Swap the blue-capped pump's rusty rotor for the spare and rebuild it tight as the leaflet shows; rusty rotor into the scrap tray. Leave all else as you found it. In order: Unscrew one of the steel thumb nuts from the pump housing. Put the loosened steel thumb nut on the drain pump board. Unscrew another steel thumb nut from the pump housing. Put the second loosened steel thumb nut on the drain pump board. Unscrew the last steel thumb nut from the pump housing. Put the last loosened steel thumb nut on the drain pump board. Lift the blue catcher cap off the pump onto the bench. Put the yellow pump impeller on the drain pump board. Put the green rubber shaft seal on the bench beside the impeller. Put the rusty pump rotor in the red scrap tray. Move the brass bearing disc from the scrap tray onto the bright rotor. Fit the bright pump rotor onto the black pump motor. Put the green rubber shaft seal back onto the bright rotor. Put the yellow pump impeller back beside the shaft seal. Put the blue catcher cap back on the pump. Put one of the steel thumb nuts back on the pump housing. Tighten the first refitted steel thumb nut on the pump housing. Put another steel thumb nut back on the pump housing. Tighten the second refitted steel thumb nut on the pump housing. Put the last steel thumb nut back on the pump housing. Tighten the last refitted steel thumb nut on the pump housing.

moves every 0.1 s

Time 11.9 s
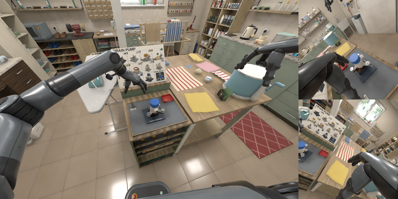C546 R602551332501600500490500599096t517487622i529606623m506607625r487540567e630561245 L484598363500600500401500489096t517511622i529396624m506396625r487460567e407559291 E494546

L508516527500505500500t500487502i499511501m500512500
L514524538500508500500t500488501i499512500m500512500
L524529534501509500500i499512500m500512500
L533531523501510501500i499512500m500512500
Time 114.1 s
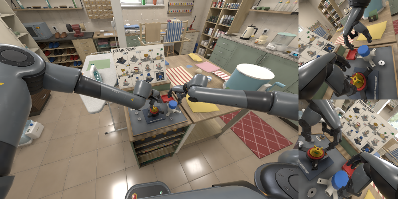C546 R548622367500600500447500585072t517503624i528591625m506591625r487540567e619550282 L513620357500600500454500411054t517488624i527418625m506418625r487460566e428529299 E494546

hold
hold
L500507500500499500500t500499500i500501500m500501500
L502514501
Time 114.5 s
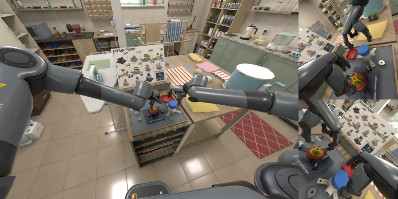C546 R548622367500600500447500585072t517503624i528591625m506591625r487540567e619550282 L513622357500600500454500411054t517488624i527418625m506418625r487460566e429530300 E494546

L503517501500499500500
L502516500
L500513500
L500508499
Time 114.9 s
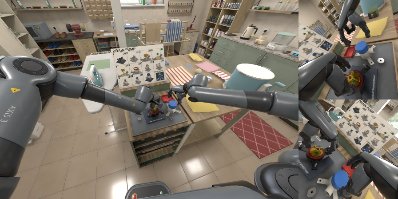C546 R548622367500600500447500585072t517503624i528591625m506591625r487540567e618550282 L513628357500600500455500411053t517488624i527419625m506419625r487460566e429536301 E494546

L500504499
hold
hold
Lt500497500i500502500m500503500
Lt500492500i499508500m500509500
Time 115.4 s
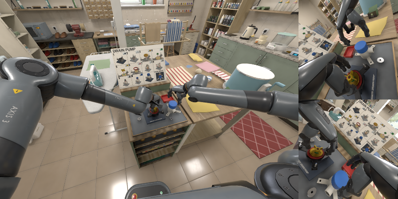C546 R548622367500600500447500585072t517503624i528591625m506591625r487540567e618550282 L513629357500600500455500411052t517487624i527419625m506419625r487460566e429537301 E494546

Lt500488500i499512500m500512500
Lt500489500i499513500m500512500
Lt500490500i499514500m500513500
Lt500490500i499507500m500506500
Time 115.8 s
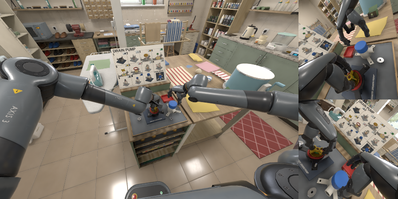C546 R548622367500600500447500585072t517503624i528591625m506591625r487540567e618550282 L513629357500600500455500411025t517475624i525433625m506433625r487460566e429537301 E494546

Lt500492500i499506499m500506499
Lt500499499m500502499
Lt501496498i500506498m500505498r500500498
Lt501490496i499508497m500507497r500500497
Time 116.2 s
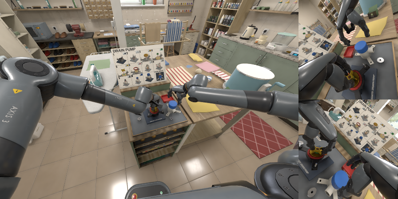C546 R548622367500600500447500585072t517503624i528591625m506591625r487540567e618550282 L513629357500600500455500411020t517474624i525438625m506436625r487460566e429537301 E494546

Lt501488496i499507498
Lt501487497m500506498r500500497
Lr500500497
hold
